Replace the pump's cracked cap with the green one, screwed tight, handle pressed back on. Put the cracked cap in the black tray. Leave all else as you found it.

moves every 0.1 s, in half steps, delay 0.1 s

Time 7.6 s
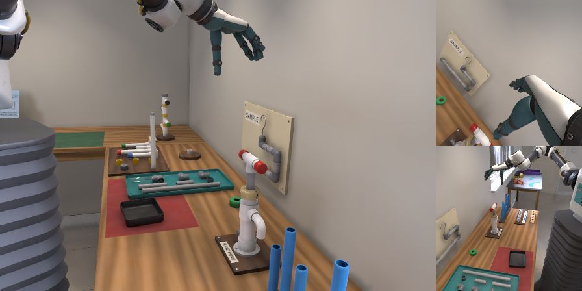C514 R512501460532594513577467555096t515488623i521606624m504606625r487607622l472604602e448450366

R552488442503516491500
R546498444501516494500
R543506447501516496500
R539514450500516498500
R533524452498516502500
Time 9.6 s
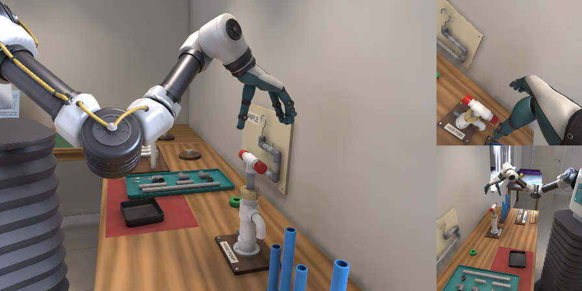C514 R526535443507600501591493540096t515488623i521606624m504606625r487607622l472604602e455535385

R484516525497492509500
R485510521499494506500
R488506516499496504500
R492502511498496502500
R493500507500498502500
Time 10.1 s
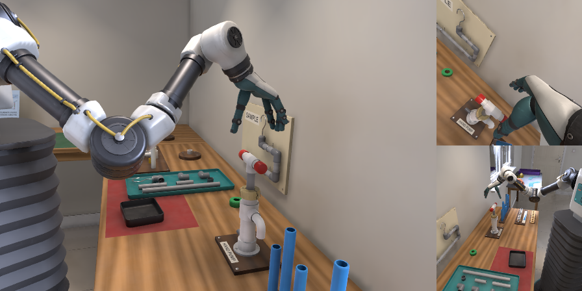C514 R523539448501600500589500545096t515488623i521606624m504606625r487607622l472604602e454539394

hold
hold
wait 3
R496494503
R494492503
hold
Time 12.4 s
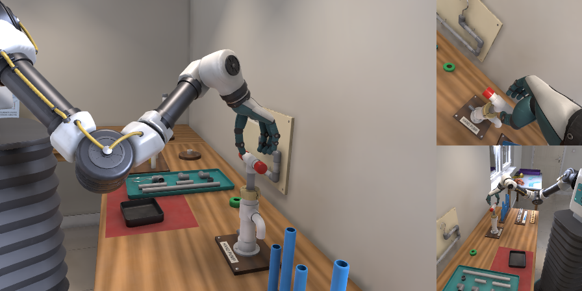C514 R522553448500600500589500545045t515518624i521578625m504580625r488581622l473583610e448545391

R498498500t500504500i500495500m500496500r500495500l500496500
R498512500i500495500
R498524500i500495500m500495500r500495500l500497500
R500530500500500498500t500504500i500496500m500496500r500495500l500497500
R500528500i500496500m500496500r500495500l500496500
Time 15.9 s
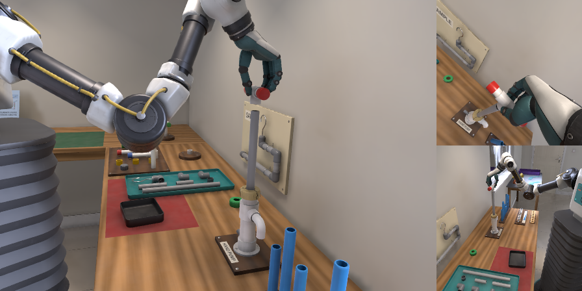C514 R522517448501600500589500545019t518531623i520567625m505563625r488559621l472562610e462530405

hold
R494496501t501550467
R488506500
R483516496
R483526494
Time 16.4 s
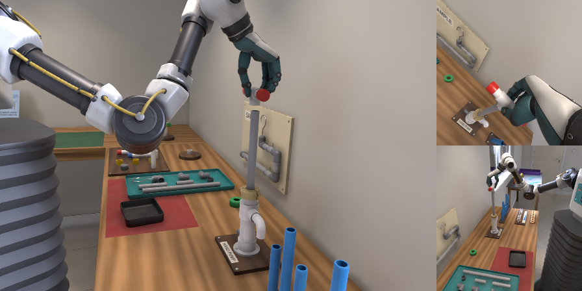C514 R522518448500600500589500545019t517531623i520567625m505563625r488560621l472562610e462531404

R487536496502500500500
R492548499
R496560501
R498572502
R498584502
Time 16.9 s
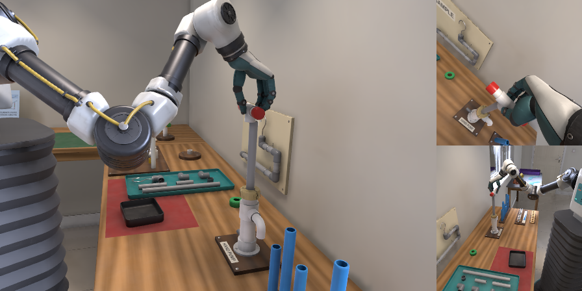C514 R520529447501600501589498545019t517531623i520566625m505563625r488560621l472562610e457535394

R498592502
R500594500
R498588500
R498574502
R498556502
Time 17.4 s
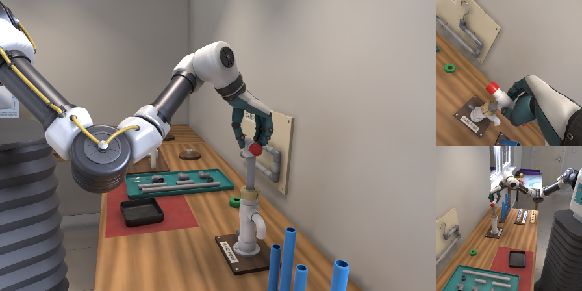C514 R520550447501600501589498545019t517531623i520566625m505563625r488560621l472562610e449542386

R498542502
R498524502t502550468
hold
R498510500
hold
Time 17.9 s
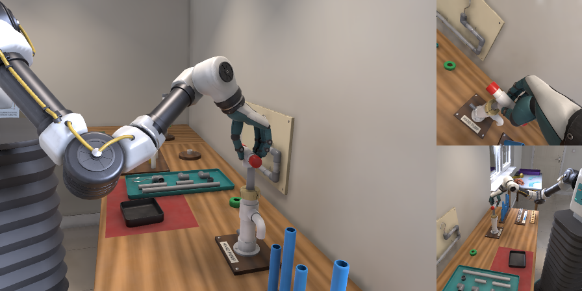C514 R520556447502600501589498545019t516531623i520566625m505563625r488560621l472562610e446545386

R498506502
R497490505
R492476503
R467478493500498500500
R436494481498496500500
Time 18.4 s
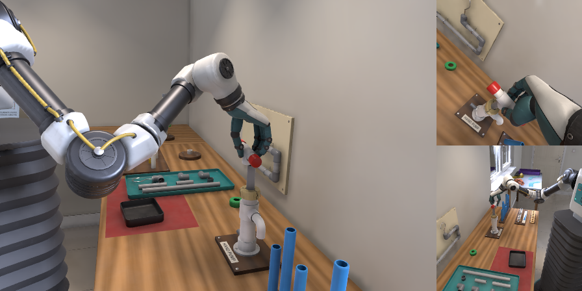C514 R519554447501600501589499545018t516531623i520565625m505564625r488561621l472562610e447544385

R417518476498496502500
R415538476500496502500
R420556482498494502500
R429568486
R442580491498496502500
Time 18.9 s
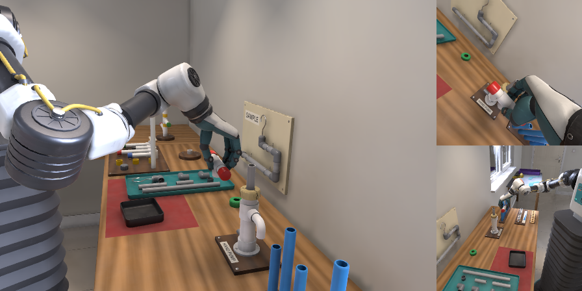C514 R499563441500600499587500549018t516531623i520565625m505564625r488561621l472562610e442528359

R456584492500496502500
R469590495
R481590497
R490588502
R494588503
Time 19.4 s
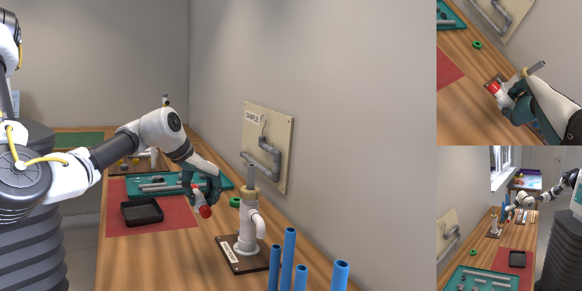C514 R490586438499600500586501551018t516531623i520565625m505564625r488561621l472562610e425544359

R498590502
R500588502
R500580502
R498568502500500500500
R498554502
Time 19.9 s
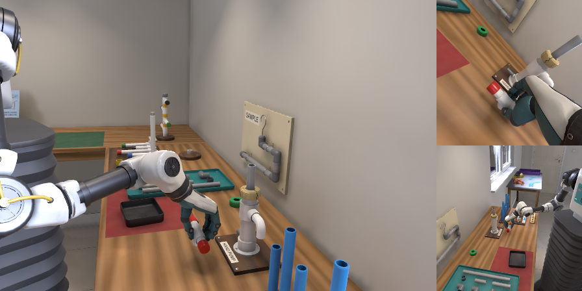C514 R490609438499600499586501551018t516531623i520565625m505564625r488561621l472562610e410560372

R500538502
R500528502
R498524502
R498514500
hold
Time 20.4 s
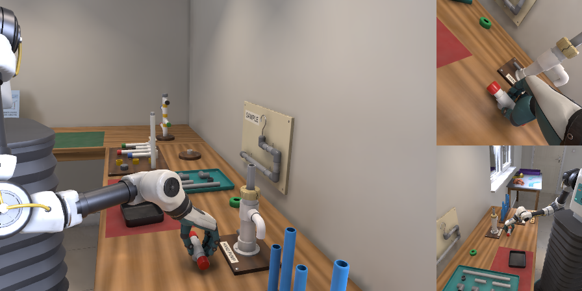C514 R490619438499600499586502551018t516531623i520565625m505564625r488561621l472562610e406563377

hold
Rt502550468i500469486
hold
hold
Rt499534485i500481493m499488495r501494498
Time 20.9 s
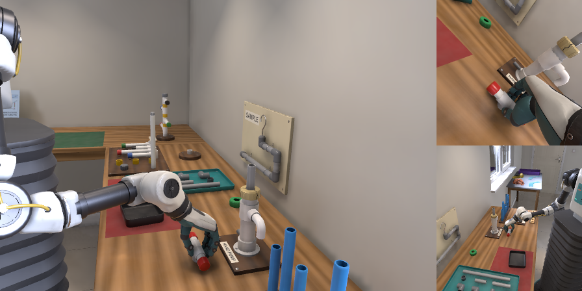C514 R490619438499600499586501551018t515531623i520565625m505564625r488561622l472562610e406564377

R500500502t500506498i500497499m500498499r500498500
Rt501499500i500502500m500502500r500501500l500502500
R498500502500498500500t501497499i500504500m501504500r500504500l500504500
Rt500492500i500508500m500508500r500508499l500510500
R500496502500500500500t500478500i500522500m500519500r500523499l500520500
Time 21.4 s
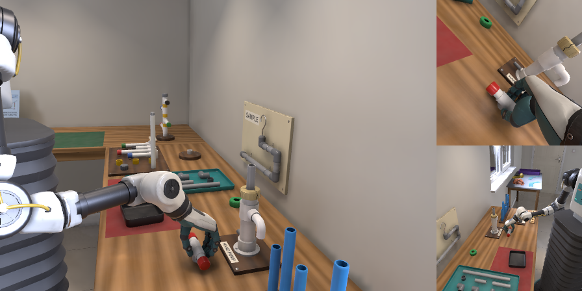C514 R490619438499600499586501551026t516527623i520569625m505567625r488564622l472565610e406564377

R500480502i500518500m499517500r500519500l500518500
R500458502t500489500i500508500r500513500l501511499
R498434502l501505499
R498416502500502500500l500504500
R500404502500506500500
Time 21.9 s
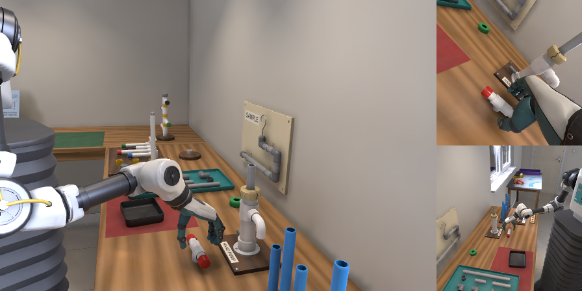C514 R490610438499600499586501551063t515508624i520586625m504585625r488586621l472587609e409561373

R501398504498510500500
R503394504498516500500
R507396505500526500500l500501499
R513400506500544500500
R522408511500558498500l500502499
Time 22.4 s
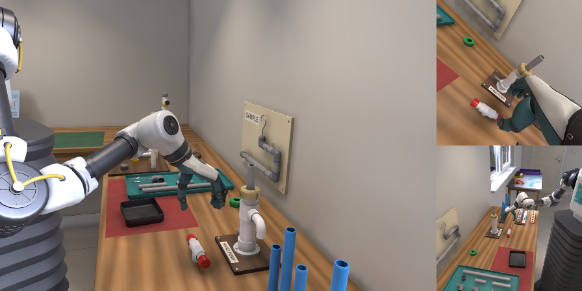C514 R491583438499600499593501536063t515508624i520586625m504585625r488586621l472588610e420553366

R537420515498566498500
R552424520498572498500
R569432526500568500500
R579438530500564500500
R585444529498558500500
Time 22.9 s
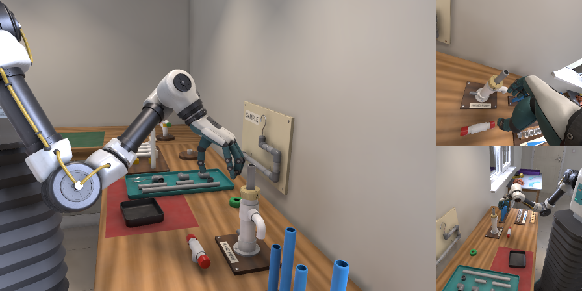C514 R504564442500600501597500477063t515508624i520586625m504585625r488586621l473587610e429562401

R585454528498552500500
R570486524498544498500
R551520517500540498500
R524544511500548498500
R507548503500562498500
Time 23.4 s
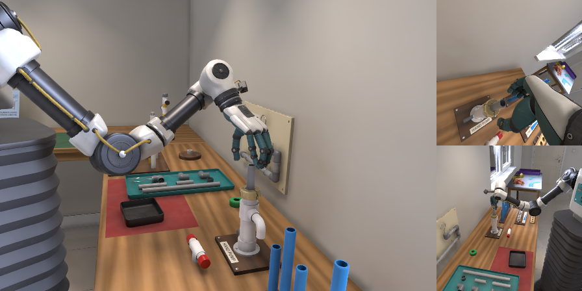C514 R522560448500600500578500438063t515508624i520586625m504585625r488586621l473587610e442552427

R498550502500570498500
R498548500500572498500
R496546501497570496500
R496542501497568496500
R498532502496560499500
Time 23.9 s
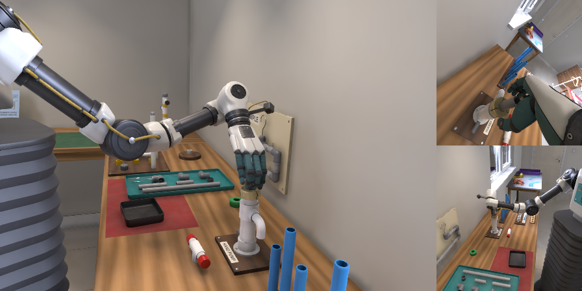C514 R523574448501600499527498404063t515508624i520586625m504585625r488586621l473587610e444546438

R500520502495550505500
R498514500495546507500
R496510499499540504500
R495508497504532497500
R495502497505518495500
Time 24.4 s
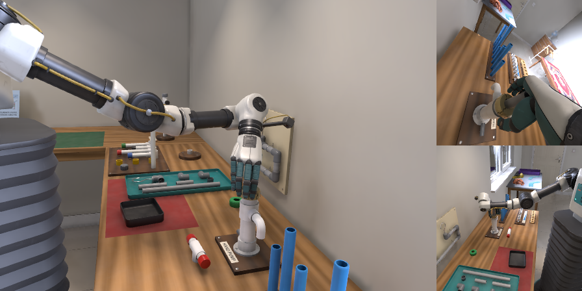C514 R523580448497600496485496401063t515508624i520586625m504585625r488586621l473587610e452531446

hold
hold
R496498501500500500500
hold
R496496501
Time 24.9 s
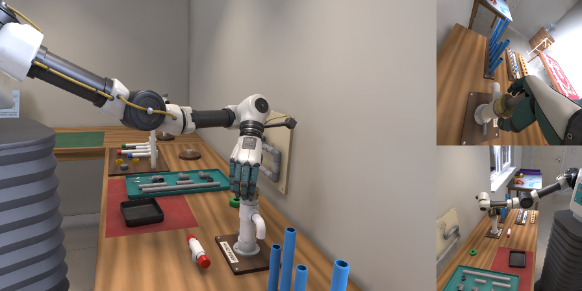C514 R523581448499600498479498402063t515508624i520586625m504585625r488586621l473587610e453530446

hold
Rt500505500i501496500m500497500r500496500l500501499
Rt500513500i501488500m500488500r500488500l500492499
R496496501504500497500t500513500i500488500m500488500r500488500
R496496501504498497500t500507500i500493500r500493500l499494499
R496496499502494498500t501518498i499492499m500499499r500499500
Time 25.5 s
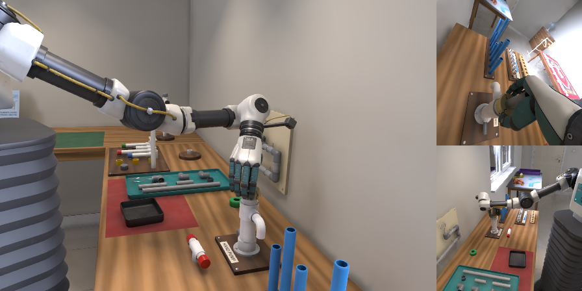C514 R523580448499600499479499402047t515515624i521578626m504577626r488576622l473579610e453531446

R496496501500486498500t503541486i499480495m500492497r500501500
R496496501500476500500t507559470i499468490m500486495
R495494497500462500500i499467489m501484495
R495494495500448500500t504557469i499461487m502479494r500496500l500495500
R497494494500430500500t501556469i500460486
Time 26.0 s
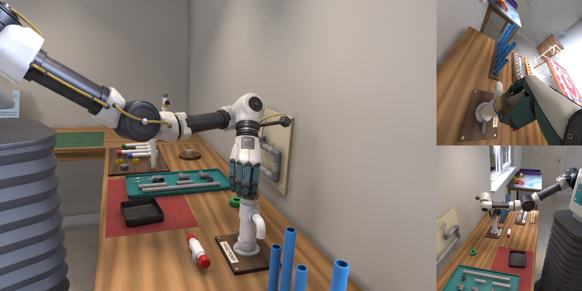C514 R523580449500600500496500400043t521520624i520579625m503578625r488575622l472578610e449538443

R497494494500414500500t498556469
R499494496500398498500t495556469
R499496496500388498500t496554472i488470490m502481494
R497496494500386498500t502548478i485478493m501483495
R494494489500384500500t506541484i488481494m500484496
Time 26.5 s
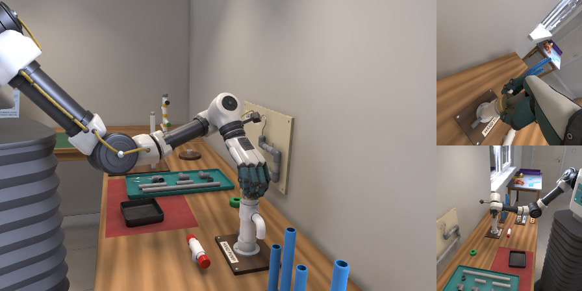C514 R523580449500600501568501426040t512520624i533571625m505580626r487571622l472573610e438555430

R496496486498384500500t505533489i492482495m501486497r501495499
R498496488498384498500t501525493i494485497m502488498
R498494490500388498500t496520495i495487497r501497499
R498496490500388500500t495530491i496482496m502487497r501500500
R499496492498392500500t498546481i496473492m502482495r500499500
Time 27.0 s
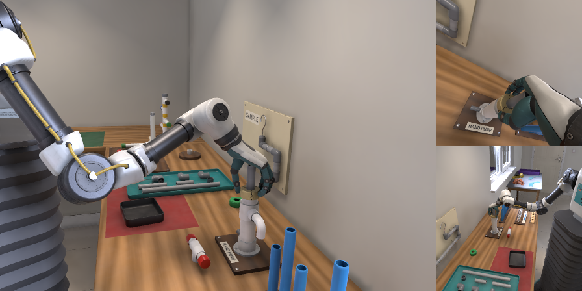C514 R522580449500600500598500519043t520519624i524576626m503578626r488569621l472573610e436558400

R501494492500398498500t501557469i497465488m502478493r500495499
R503494493500400498500t501557468i497464487m502478492
R503494493500404500500m502477492r501497499
R505494495500406500500t501556469
R505496495500406500500t499553473i497467489m502478493
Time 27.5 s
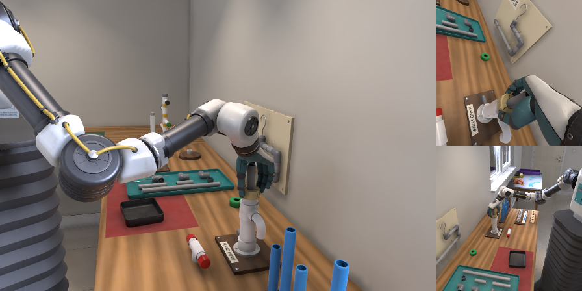C514 R522580448500600500544500590042t519520624i523576625m503578626r487570621l472573610e446545385

R506496497500406498500t497549477i497470491m503482495r501496499
R506494499500412498500t495542483i498474493m503484496
R506494501500422500500t493535488i498478495m503486497r501497499
R505494503500436500500t492529491i497481496m503488497
R503494504500454498500t492527492i496483496m502486496r501497499
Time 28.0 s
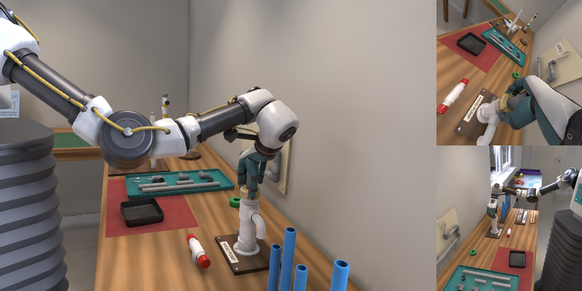C514 R522580447500600500467500594043t518520624i523576626m504579626r488571621l472573610e458537404

R503494506500472498500t496536487i496478494m502484495r501496499
Rt500548479i497472491m501480494r501494499
Rt503556471i497467488m501478493r501493498
Rt503557469i497466488m501477493r501492498
Ri497465487m502477492
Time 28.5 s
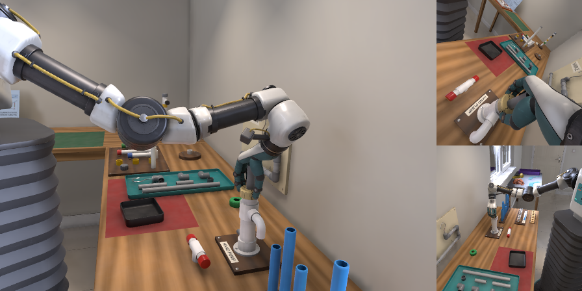C514 R522580447500600499446500584042t516520624i523575625m504579626r488571621l472573610e461532413

R498498502500500500500t504557468m502476492
hold
hold
hold
R498496500500500500500
hold
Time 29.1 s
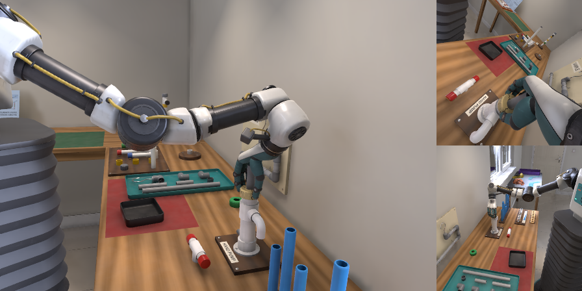C514 R522580447499600499446500584042t515520624i523575625m504579626r488571621l472573610e461532412

hold
hold
R496496501
hold
hold
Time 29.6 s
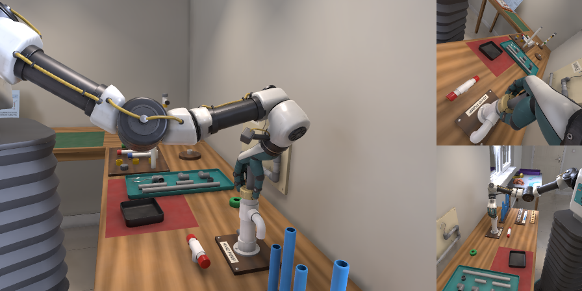C514 R522580447499600499446500584042t514520624i523574625m504579626r488572621l472573610e461532412

hold
R501496504502502498500t504549478i497472491m501480494r501493499
R505494507502508498500t501521495i498489498m501492498r500497500
R505496507502526498500t500499500i500501500m500501500r500501500l500501500
R505496505500548498500t499497500i499503500m500503500r500503500l500503500
R503496504500572498500t497496499i499504500m500505500r500506500l500506500
R500496502500590498500t498484499i498512500m500514500r500514500l500514500
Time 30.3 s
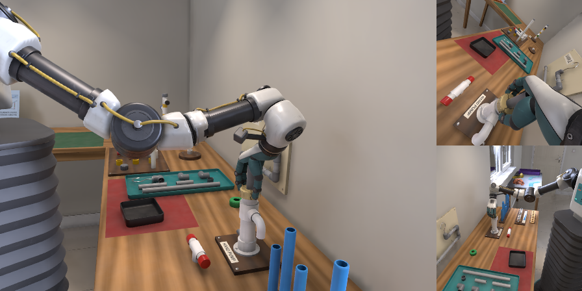C514 R522580448500600499462501593048t516517625i525578626m504581626r488573622l472574610e459535406

R496496501502596500500t499486499i498513499m500509499r500511500
R494494501502596500500t501494500i498508499m500501499
R494496501502594500500t501502501i498497500m500494500
R494496501502594498500t501504500l500501499
R496498503500596498500t500503500l500502499
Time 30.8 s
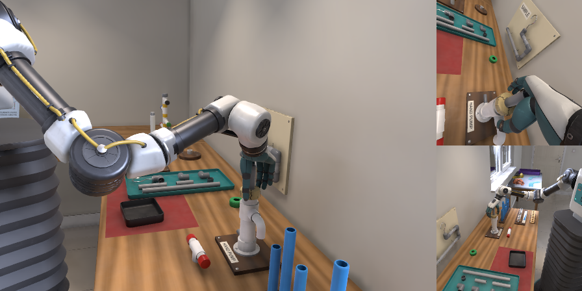C514 R523580448500600499543501591069t515505624i521590625m504588625r488586622l472588610e447544385

R498498502500600500500l500500499
R498498502500604500500
R498498502500604500500
R498498502498604500500
R498498502498604500500
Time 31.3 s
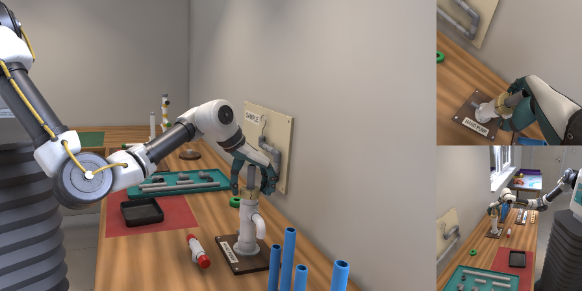C514 R523580448500600501597499523063t515507624i521586626m504586626r488586622l472588609e436557398

R498498502498604500500
R496498501498604502500
R496498501498604502500l500500501
R496498503498604502500
R496498503498604502500
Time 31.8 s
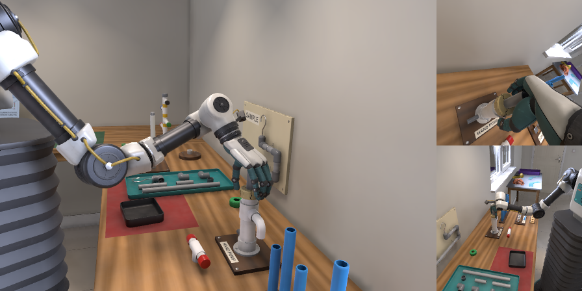C514 R523580448501600501577500436063t515508624i521586626m504586626r488586622l472588609e436557425

R496496501498604502500
R496494501498596500500
R498494500500582500500
R498498500500560500500
R498496500500544500500
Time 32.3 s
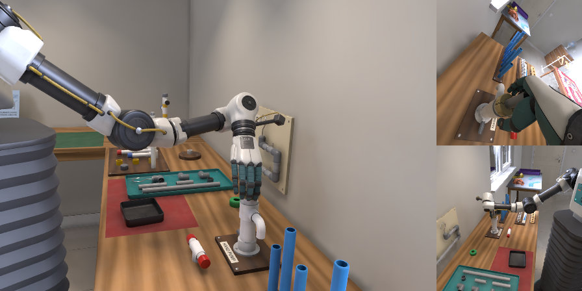C514 R523580448500600500501500400063t515508624i521586626m504586626r488586622l472588610e448539442

R496496501500524500500
hold
hold
R498496500500500500500
hold
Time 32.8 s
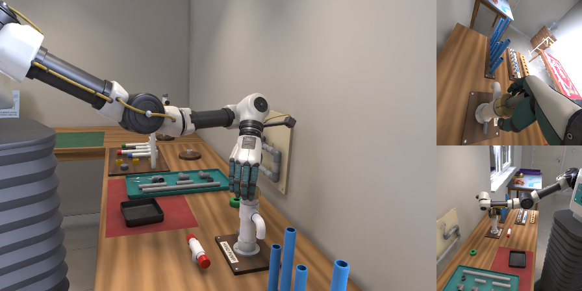C514 R523580448500600500480500402063t515508624i521586626m504586626r488586622l472588610e452532445

R498496500500496500500t500508500i500493500m500493500r500493500l500495500
R496496499500482498500t500513500i500489500m500488500r500488500l500490500
R492494499500468498500t500512500i500489500m500488500r500488500l500491499
R490494498500454500500t500499500i501500500m500500499r500496500l500495499
R492494499500442500500t499508499i500498499m500500499
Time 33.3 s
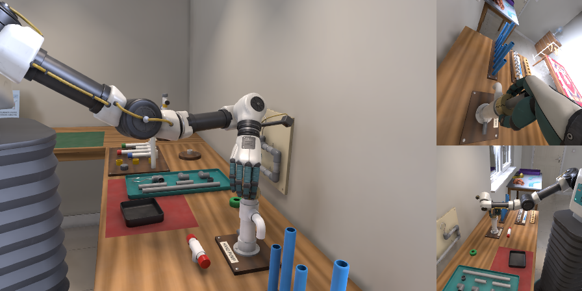C514 R523580448500600500491500400048t516515624i521577626m504577626r488575622l472578610e450536443

R494496499500424500500t499517498i500494499m500498499
R496496499500410500500t500522496i499490498m500495499
R495496497500400500500
R495496497500396500500t500521496i499486498m500492499r500497500l500497500
R497496496500394498500t499521496i500486498
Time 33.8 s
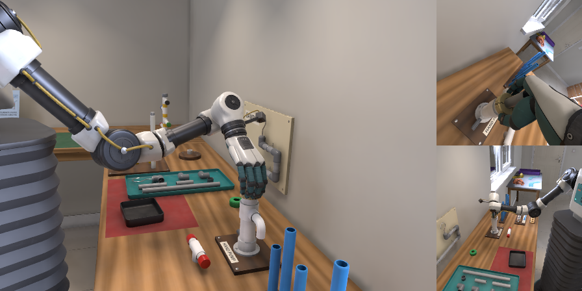C514 R522580448500600500557500418046t517517624i521579625m504578625r488575622l472576609e439553432

R498496498500394498500m500492498
R498496498500394500500t498521496
R498496498500394500500
R498496498500394500500
R496496499500394500500
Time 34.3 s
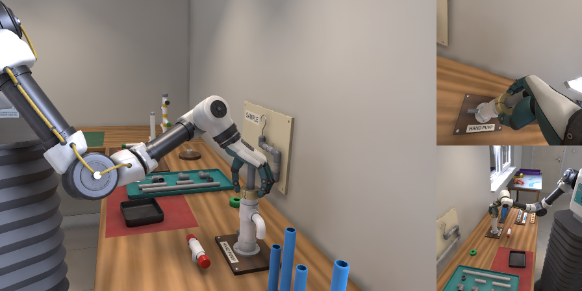C514 R522580448500600500600500498046t518517624i521578625m504577625r488572622l472574609e435559407

R496496499500394500500
R496496499502396502500
R496496499502400502500
R496496499502406502500
R498496498500408502500
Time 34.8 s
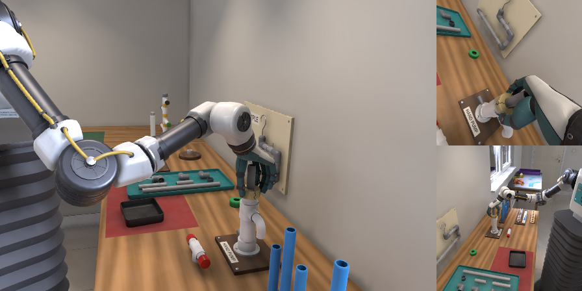C514 R522580448501600499561500580046t516517624i521579625m504578625r488572622l472574609e444547385

R498496498500408502500
R498496498500408502500
R498496498500402500500
R498496500500406500500
R496496501500418500500
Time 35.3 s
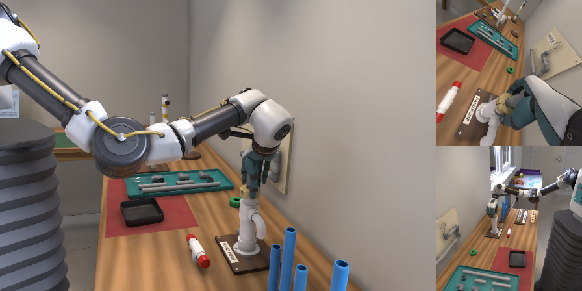C514 R523580448501600499481501598046t515517624i521579625m504578625r488572622l472574609e456539399

R494496501500434500500
R494496501500454500500
R494496499500472500500
R494496499498486500500
R494496499498496498500t502521495
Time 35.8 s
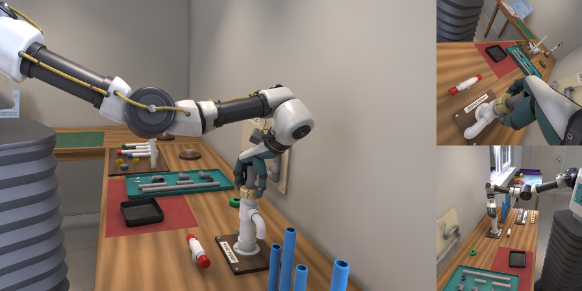C514 R523580448500600501434499575046t515517624i521578625m504578625r488572622l472574609e464526419

hold
hold
hold
R494496501500504500500t501512498i500493499m500495499
R494496501500508500500t500501500i500499500m500499500
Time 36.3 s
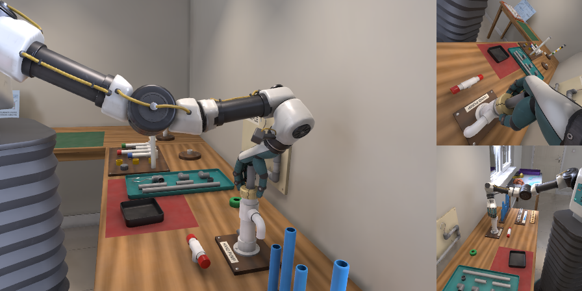C514 R523580448500600500433500574046t515516624i521577625m504577625r488572622l472574609e464526420

R496496499500526500500t500498500i500502500m500502500r500502500l500502500
R498496498500548498500t501497500i500505500m500504500r500505500l500505500
R497496496500570498500t501492500i500509500m500509500r500513500l500513500
R496496499500582500500t500493500i499508500m500507500r500512500l500512500
R494494499502590500500t500496500i500503500m500503500
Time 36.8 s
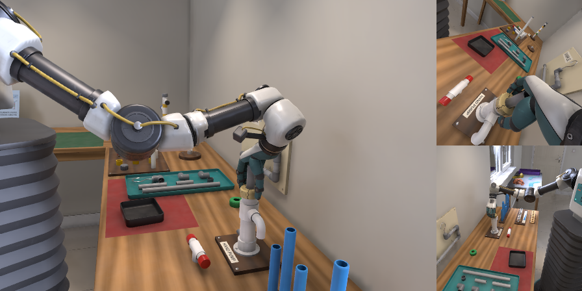C514 R523580448500600499466501594060t515509624i521585625m504584625r487581622l472584609e459535407

R494494503502594500500i500499500
R496496503502594498500
R496496503502594498500t500501500
R498496502502596500500
R498498502502596500500
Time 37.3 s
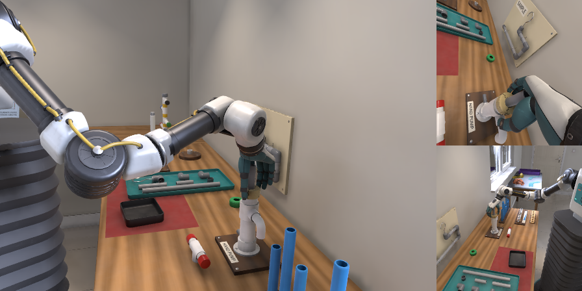C514 R522579448501600499548500588063t515508624i521586625m504585625r487586622l472588609e447544385

R498498502500598500500
R498498502500600500500
R498498502500602500500
R498498502498602500500
R498498502498602500500
